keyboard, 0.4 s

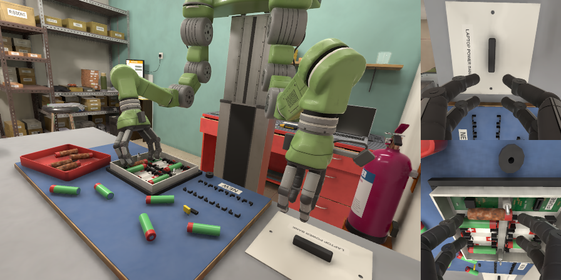R -191 259 616, 29 91 -29, 60 7 80, 76, tips 18 -46 146, 18 46 147, -18 45 147, -18 -46 147. L 191 225 366, 0 100 0, -61 0 -79, 31, tips 19 24 147, 18 -24 147, -18 -24 146, -18 24 146. Base. Camera 314, 2 28 96, 100 -9 0

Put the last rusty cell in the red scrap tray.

R> d1 f10 s1
